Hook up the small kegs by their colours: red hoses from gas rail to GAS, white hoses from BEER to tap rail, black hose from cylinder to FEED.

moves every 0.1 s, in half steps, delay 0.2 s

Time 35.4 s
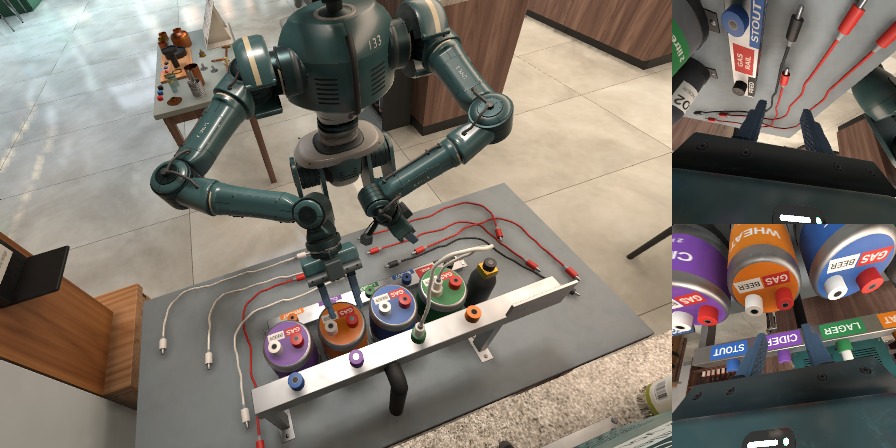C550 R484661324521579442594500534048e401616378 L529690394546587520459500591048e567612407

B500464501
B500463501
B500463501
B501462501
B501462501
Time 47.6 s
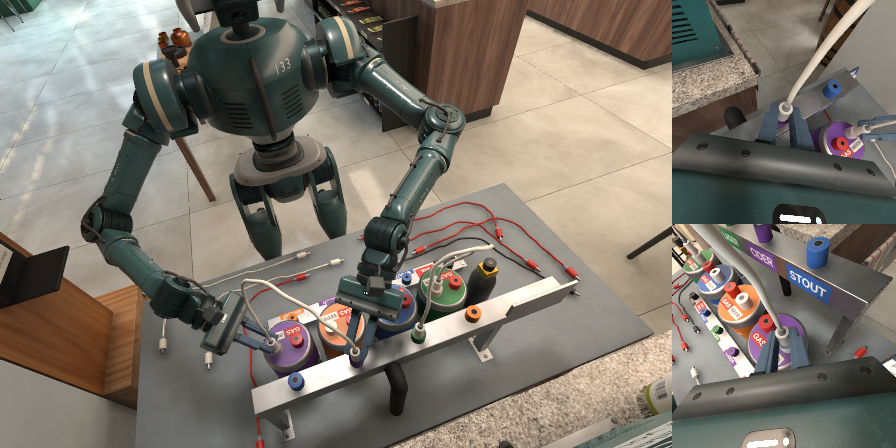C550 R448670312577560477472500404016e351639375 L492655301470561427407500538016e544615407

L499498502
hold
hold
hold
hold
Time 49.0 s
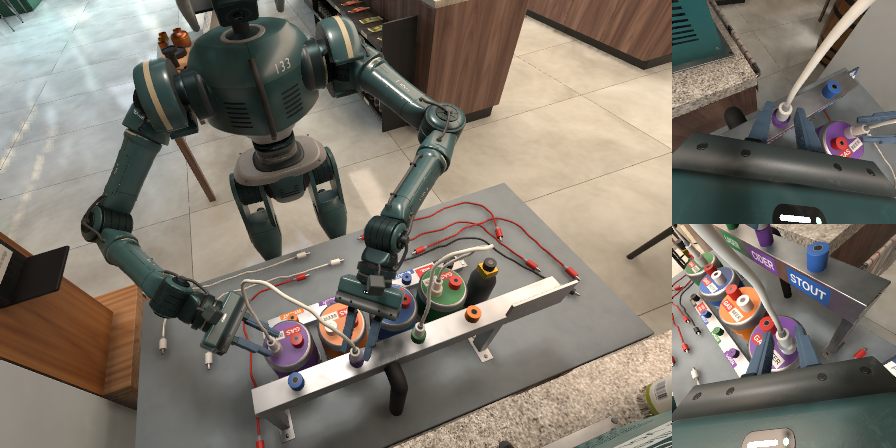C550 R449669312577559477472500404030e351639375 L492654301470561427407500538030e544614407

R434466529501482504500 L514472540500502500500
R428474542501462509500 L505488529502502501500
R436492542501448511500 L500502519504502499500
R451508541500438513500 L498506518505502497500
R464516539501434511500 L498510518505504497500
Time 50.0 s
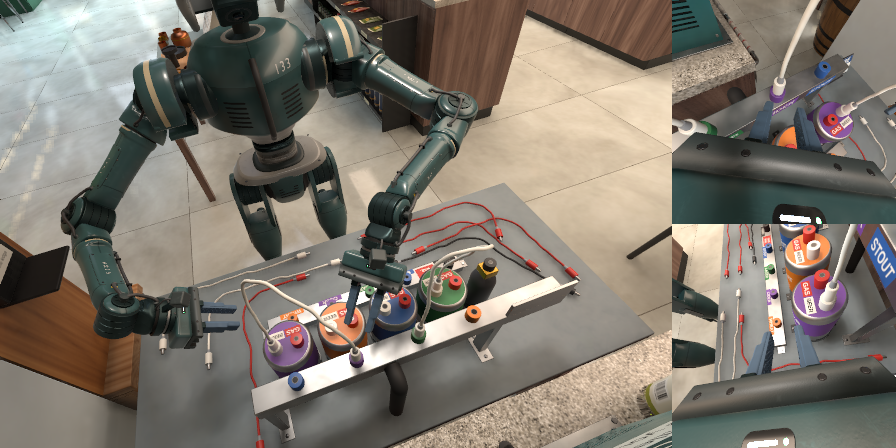C550 R426667328564570533546499411030e349631371 L494652314469566432409500541030e552612414

R472526522491434508500 L497514522510506495500
R470528522492434506500 L496514524512506495500
R470528520492434506500 L494516525513508494500
R471528518490436505503e526476477 L494516525513508494500
R472528514491436503500e520466477 L493516527513508494500
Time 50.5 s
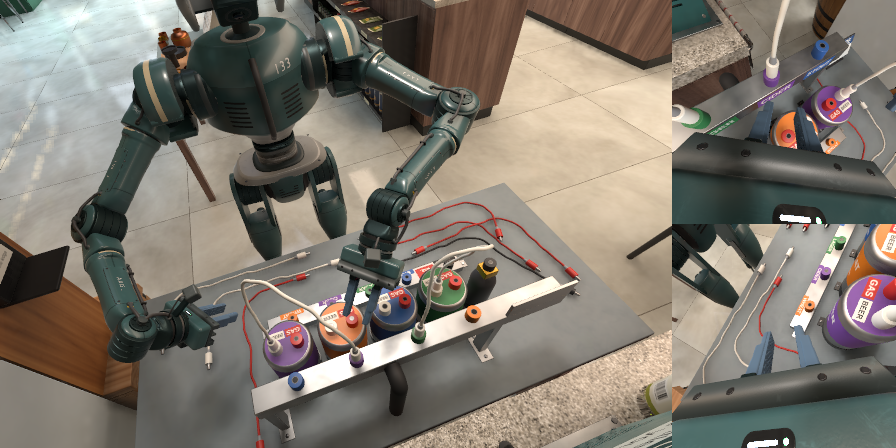C550 R418674334531576557588499453030e360629364 L493655319468573440411500546030e553610414

R471528512491436501500e518466478 L495518530513510492500
R472528510490434499500e516476484 L495520530514510490500
R472528508490434499500e513478487 L492520531514510490500
R475528507490436499500e509484492 L494520532516510490500
R475528505490436497504 L493522534516510490500
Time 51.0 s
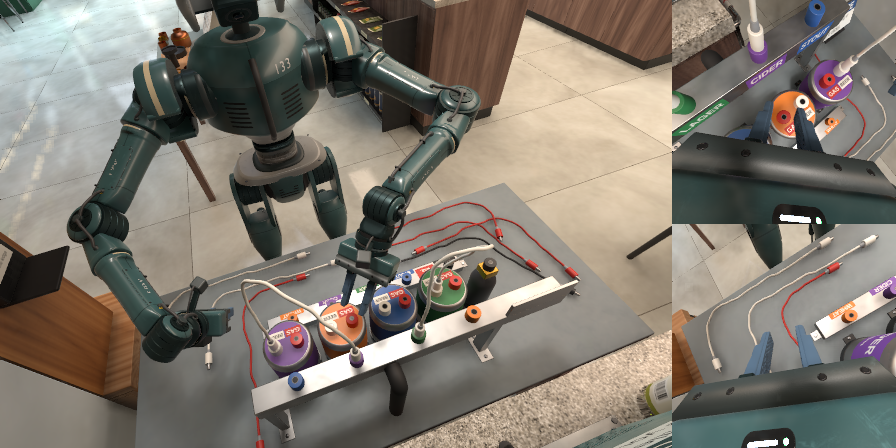C550 R411681337498581559600500504033e363623360 L492659326469581450415500553030e553609414

R477528501491436495500 L493522535516510490500
R477528499492434493500 L491526539516512488500
R480528498492434493500 L493526540514512488500
R480528498492434493503 L493526540515512486503
R480526496494436492500 L491526541517512487500
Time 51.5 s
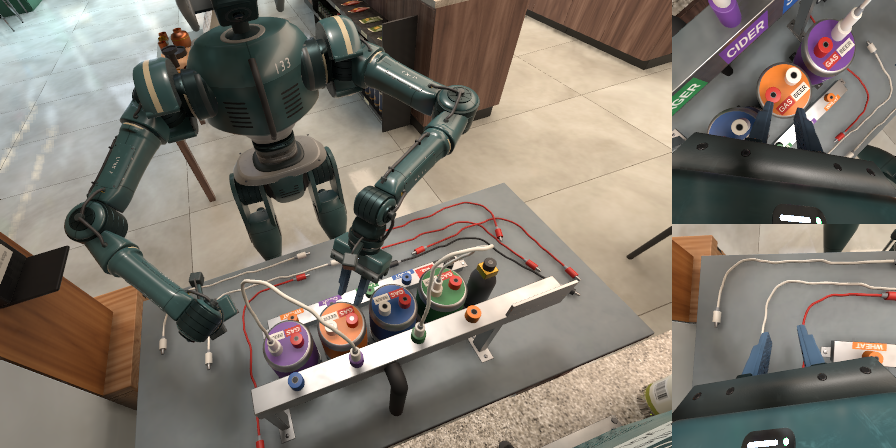C550 R405688338470586542581499559037e364621359 L490665335473590465421500561030e552608412

R482526492497436491500 L490528543518512485500
R482526490497436491500 L491530546518514485500e486494485
R484524491498436493503 L491532548518514483504
R486522491497436495500 L491532548518514483500
R487522489499434496500 L490534551517516480500
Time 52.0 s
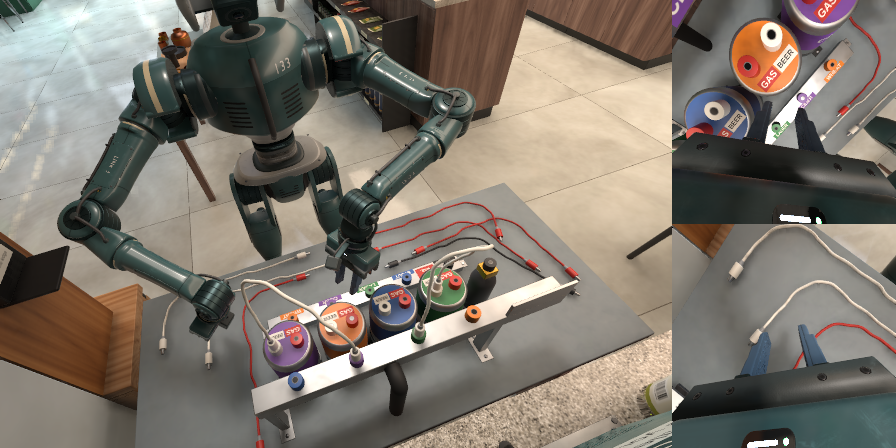C550 R399696336459590512528499596043e359620361 L488673348484597484429500570037e548607409

R488520486501434496500 L492534552517516480500
R486518485501436498503 L490536551518516478504
R488516484501434498500 L492538552518516476500
R488516484501434498500 L490536551518516476503
R491514482500436500500 L490534551516516476500
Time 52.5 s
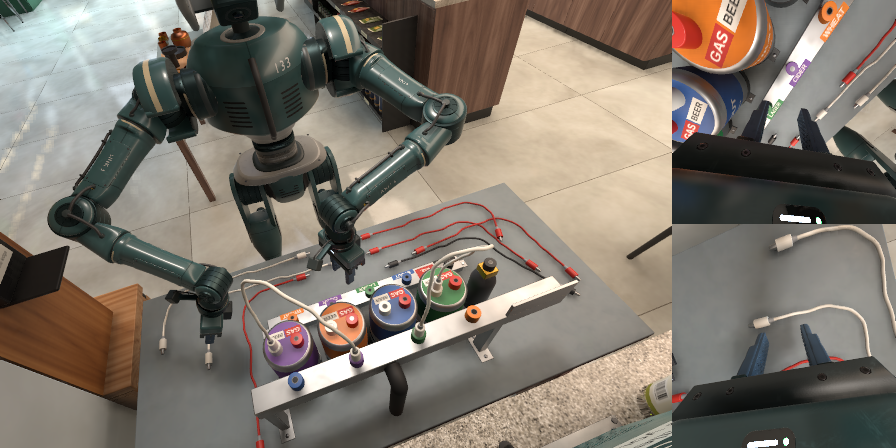C550 R396701333460591490474500597046e355619362 L485681360499600499438500579041e544609405

R493512483500436500500 L490536549514516475500e460506474
R495512482499434497500 L490536549514516475500
R495510482499436497503 L491534548514516475504
R495508482500434500500 L489534547514518475500
R497508482500434500500e473480512 L490536545513518473500
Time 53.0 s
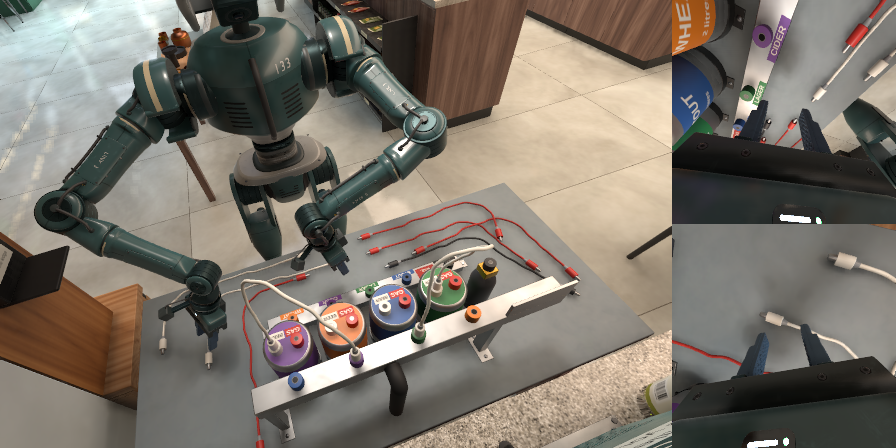C550 R394705328476591468420500560046e346616366 L482692374524596513452501588048e531613397

R497508484500436500500e473476512 L490534543511518472500
R497508484500436500500 L488536542511518472500
R497508482500438500500 L486538542511518474500
R499508483501442498500 L487542540508516475500
R500508487501454498500 L488542532506512483500
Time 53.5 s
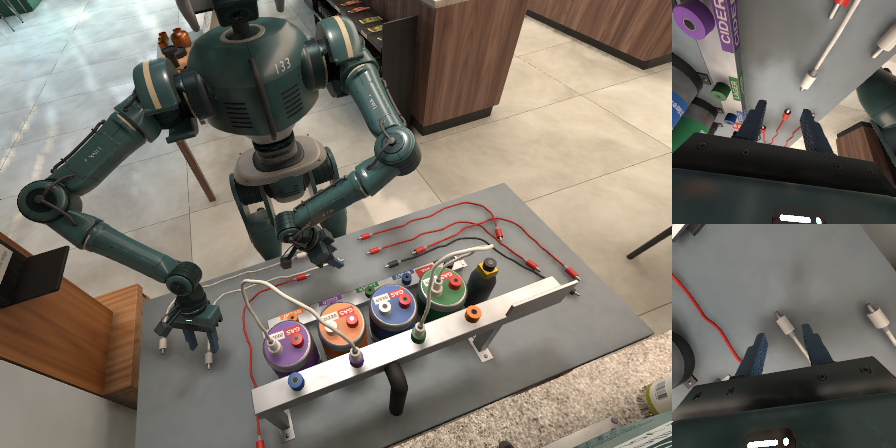C550 R393707323497591459400499505049e339611369 L480701386549585517467500595048e515620393

R499510491500470500500 L489538522502508492500
R499506496500486500500 L494524511
hold
R500500500500500500500 L500500500500500500500
hold
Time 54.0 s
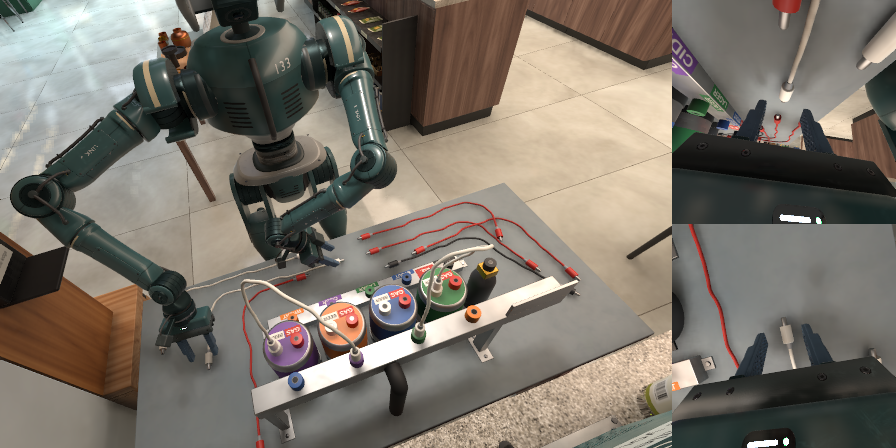C550 R393709321510592461403500475049e338610370 L477710392560579515475500597048e507627394

R500502500500500500490 L500500500500500500491
R500506500498500499500 L501504498
R500514500498500499480 L501510498500498500483
R500524500498500499500 L500520500
R497530501498500499500 L500528500
R497532501 L501532498
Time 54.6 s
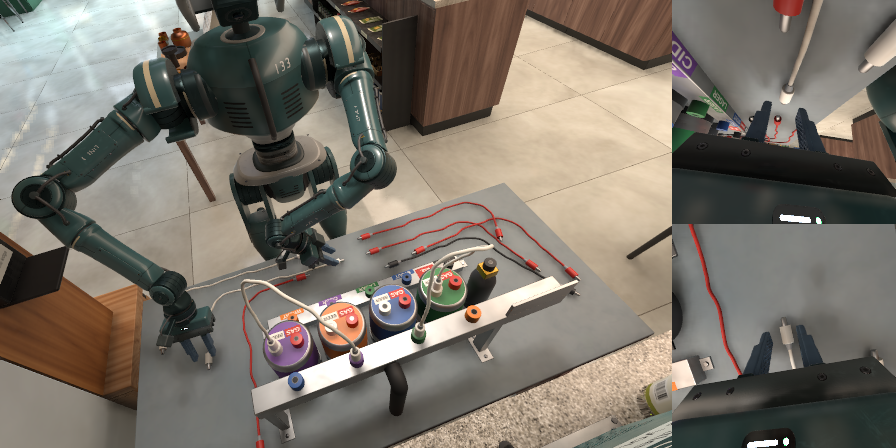C550 R393711321510591460403500475028e339612370 L477711392560579516475500597029e506628394

R500530500 L500530500
R502520501 L500518500
R500508500 L500506500
hold
R500502500500500500472 L500502500499500502471
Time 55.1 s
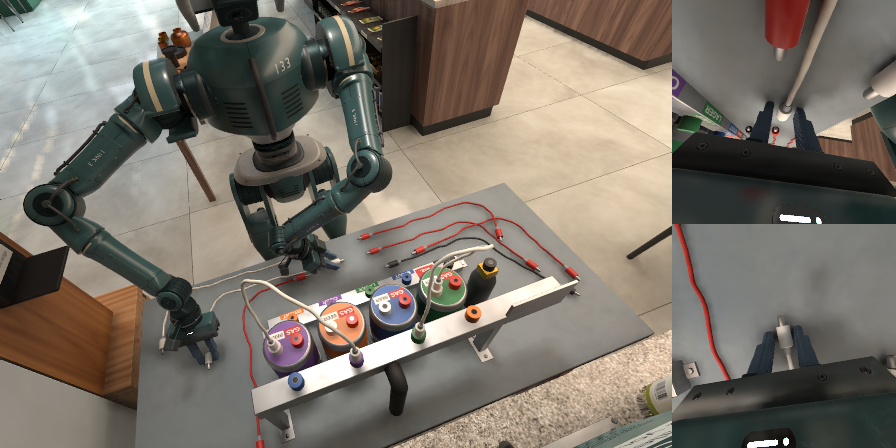C550 R393717321510591459403500475028e341615369 L477718392560579516475500597029e505631396

hold
hold
R502502501
hold
hold
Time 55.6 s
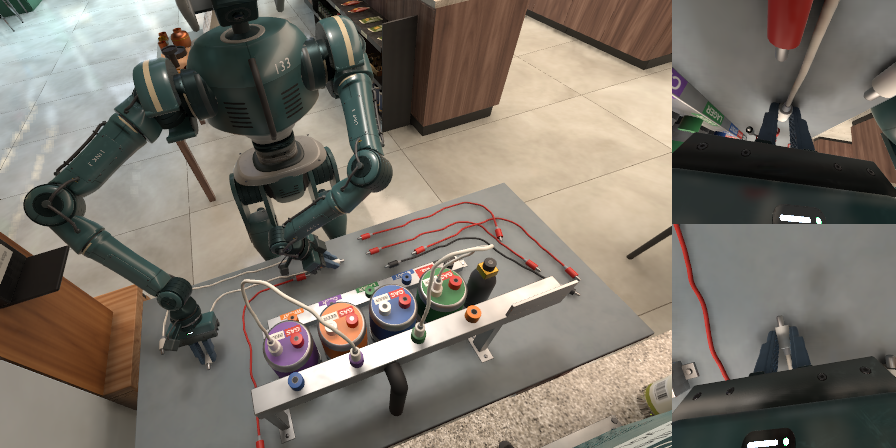C550 R392717321510591459403500475016e340616370 L477718392559579515475501597016e505631396

R502482501500502500500 L503476505e507480492
R505464504500508500500 L509448511502498501500
R515462513500526500500 L529426520499492502500
R527472528500546500500 L548420528498488508500
R541476536500560500500e531516481 L556424520494486517500
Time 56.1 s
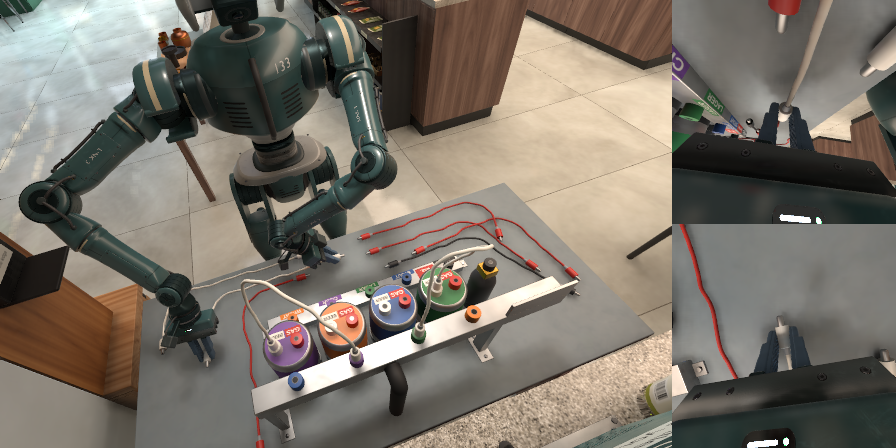C550 R394712322507591458401500484016e339614370 L480709394558580516473500596016e511625394

R548476541499566502500 L557430506491484527500
R555474545501566503500 L556436491489484534500
R562472550502566501500 L555436478485484539500
R570468550500566500500 L558436464483484541500
R574464549500566500500 L559436454481486538500e606446595
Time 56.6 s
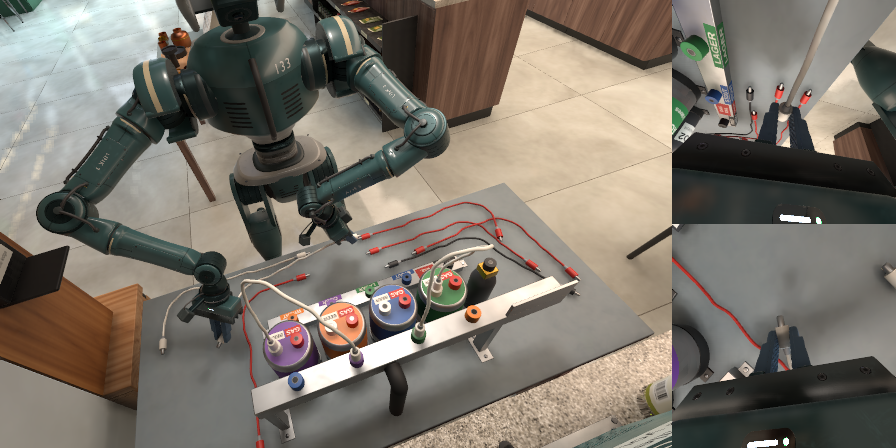C550 R407705333483591462408500540016e352620364 L494690395533593515460500592016e543609404

R579462549503566499500 L562436445479486537500e589450601
R581460543506564496500 L562438440479486537500
R581462537513560485500 L558442437480486536500
R580464532518554472500 L554446438481488532500
R576466525519548462500 L550452436480488529500
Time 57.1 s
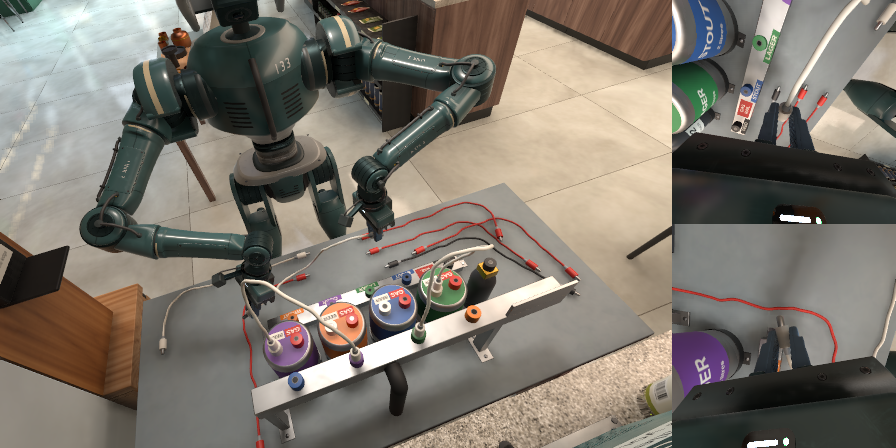C550 R428695345470593480445500584016e372626359 L510673381498600499448500586016e565598429

R572466517519544456500 L546456437481488527500
R571464508515544452500 L546460437481490525500
R573462503512542451500 L544460436482490524500
R573460496508542450500 L545460433482488524500e505496512
R569458489503542451500 L546460431481490525500
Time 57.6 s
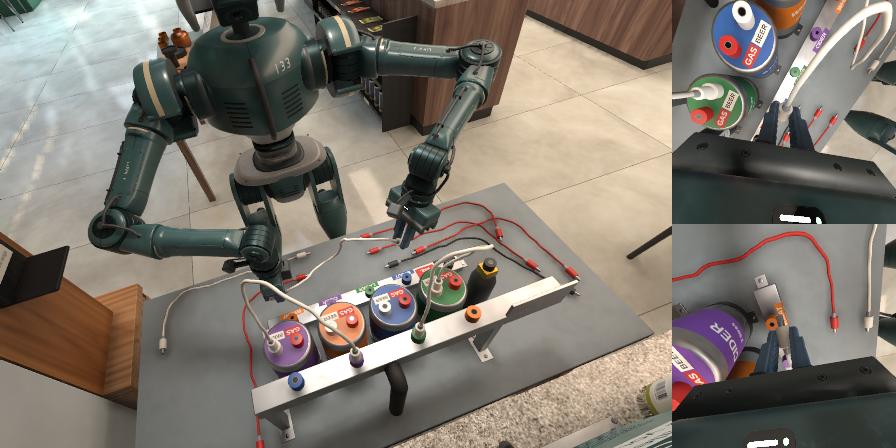C550 R446687349501600500481500598016e372628360 L522663366477596483441500581016e569598440

R568456480500544449500 L546460429479490525500
R566454473498542449500 L544464428477490524500
R563452462491540449500 L546466424477490524500
R559450454488538448500 L546466422477492524500
R558448443484532444500 L547468419477494524500
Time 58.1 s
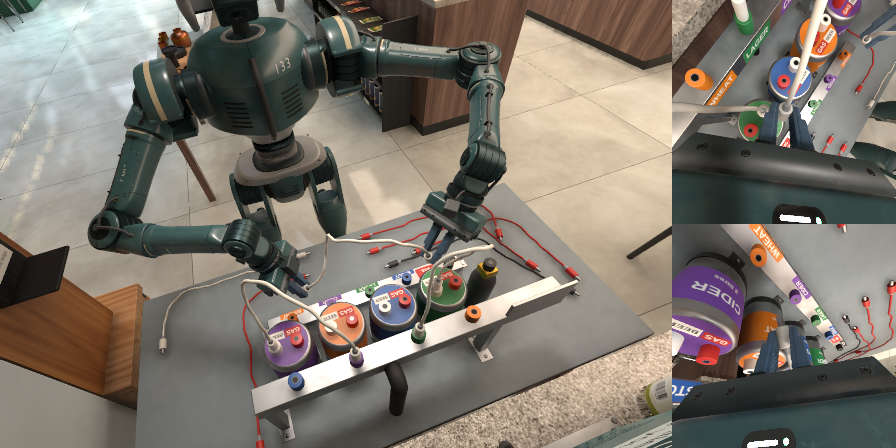C550 R465674343548587489523500597016e366633364 L535651345457582462433500575016e569600440

R555448436481524443500 L548472417478496522500
R547454427478516445500e495528522 L545482420481496519500e472518443
R538464422477508446500 L543490426485498514500
R525488435481502462500 L533504443489498509500
R513512454488502479500 L520520464494498504500
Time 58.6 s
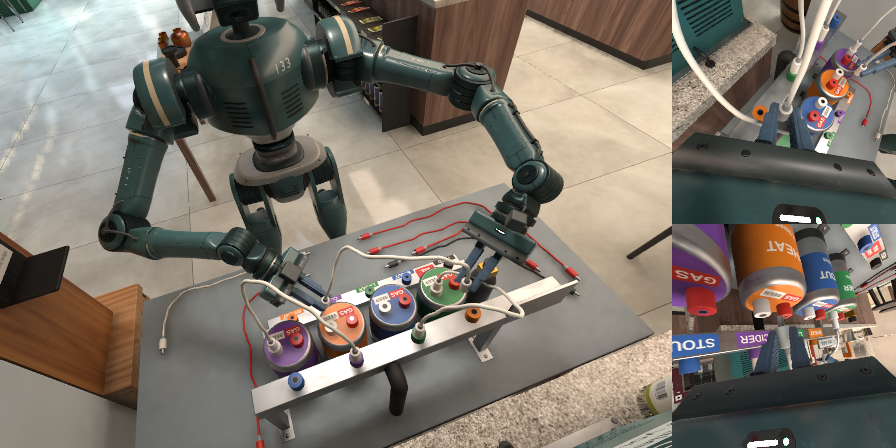C550 R478663328577554466541499591016e364640368 L545645326444565448431499573016e565605430

R506514477 L512516483
R502506494499500497500
R500500500
hold
hold
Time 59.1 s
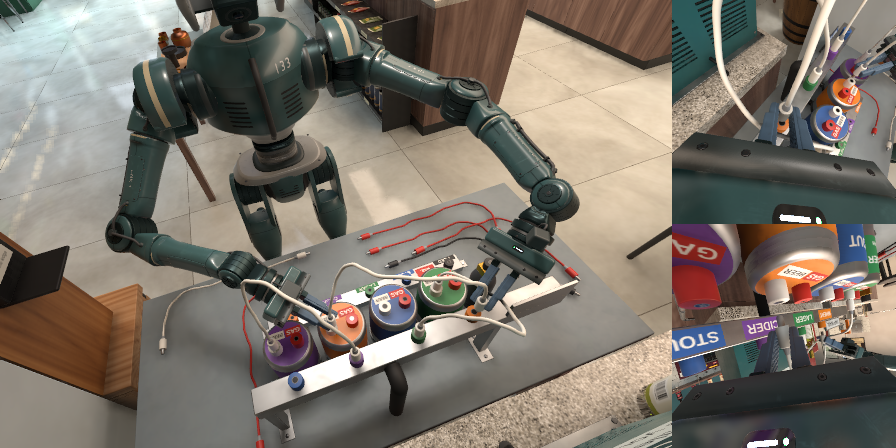C550 R480663319583540462541500591016e366643370 L549648320443561445431500572016e559608421

hold
L500500500
hold
L501498498
hold
hold
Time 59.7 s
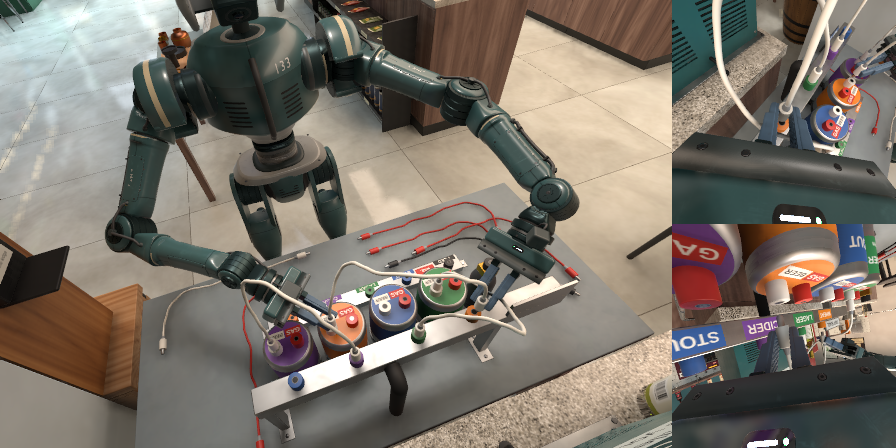C550 R480663319583540462541500591016e366642370 L549648320443561445431500572016e559608421

hold
R496504507 L497504503497500501500
R491508510501500498500 L496508507497502501500
R491512510 L498510508
R494510506 L497508503
R497510503 L497508501
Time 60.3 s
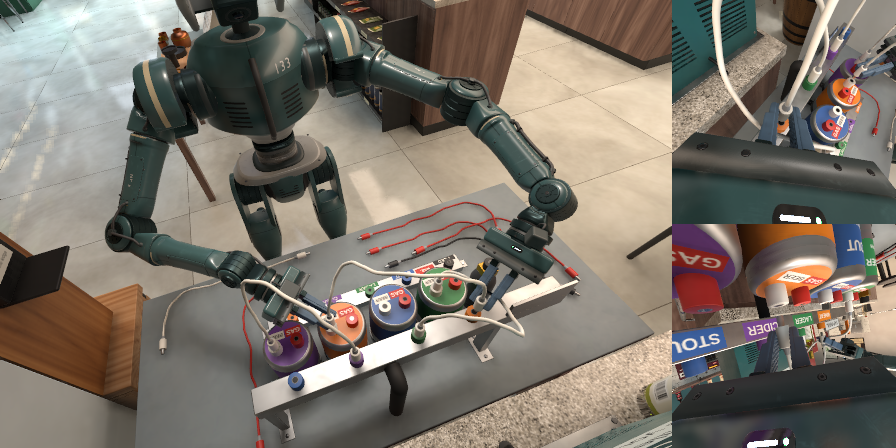C550 R479665321584540462541500591016e364643372 L549648320442560445431500573016e559609422

R499510502 L499510502
R502512501 L500512500
R504512499 L500512500
R503512499 L498512499
R502514501 L500514500
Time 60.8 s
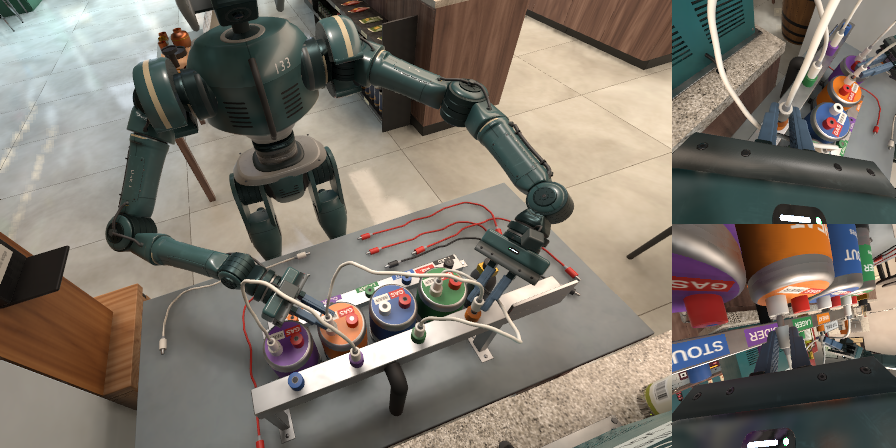C550 R478667321584540462541500591016e364644372 L549651321442560445431500573016e559610422

R500516500 L500514500
R500518500503500503500 L500516500
R500518500
hold
hold
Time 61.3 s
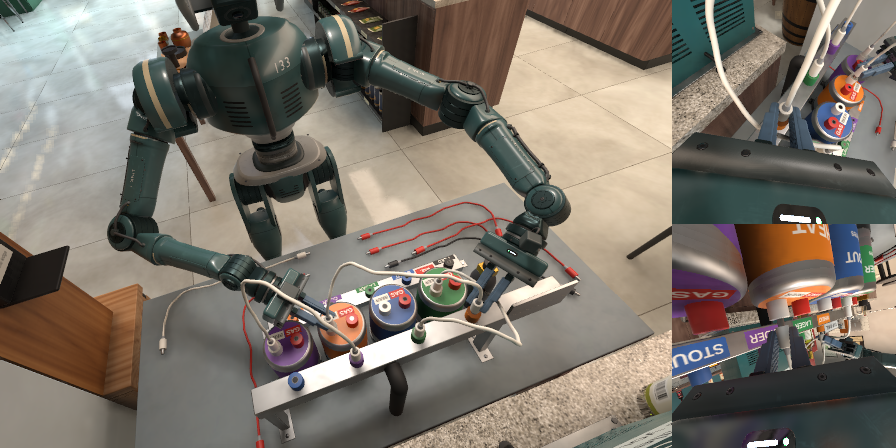C550 R478668321584539462541500591016e364645373 L548652321442559444431501573016e559612422

R500526500504502506500 L500522500504500499500
R498536499506502508500 L502532501507500498500
R498544499 L502540501
R496546499508500509500 L502544501509502497500
R496556499509500511500 L502552501
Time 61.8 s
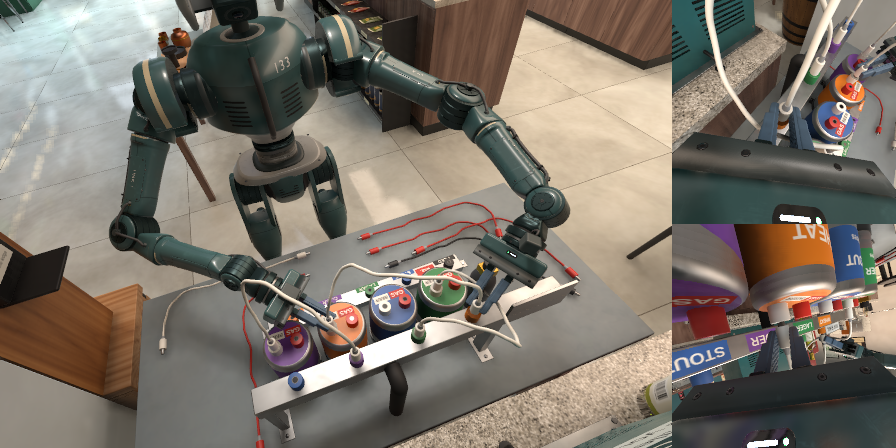C550 R478669321584539462542500591016e365645373 L549653321442560444431500572016e558612421

R496564499510500516500 L504560501512500495500
R496568499 L504564501513500494500
R496570499 L504566501
R494562498510502514500
hold
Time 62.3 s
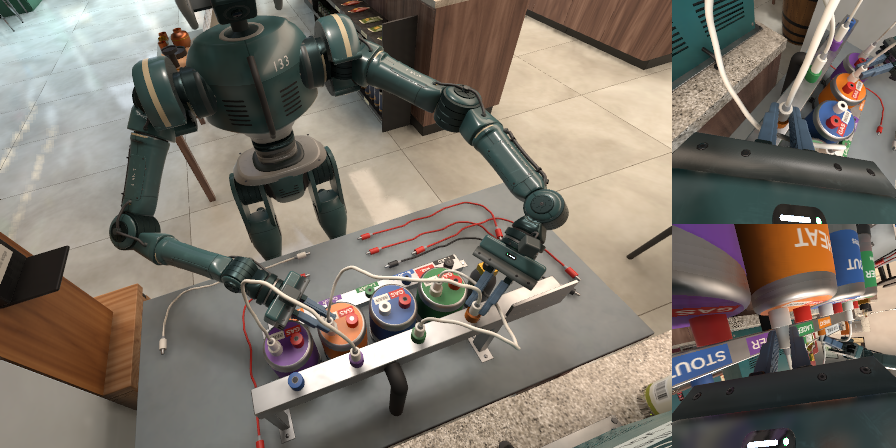C550 R478671321584539462541500591016e365645373 L549655321442560445431500573016e557613420

hold
R496544499509500511500 L502542501509500497500
R498528499506500506500e496498499 L502526501505500497500e508496509
R500510500503500503500e494498498 L500510500503500499500
R502498501500500500500e496498501 L500498500499500497500
R502494501 L500494500
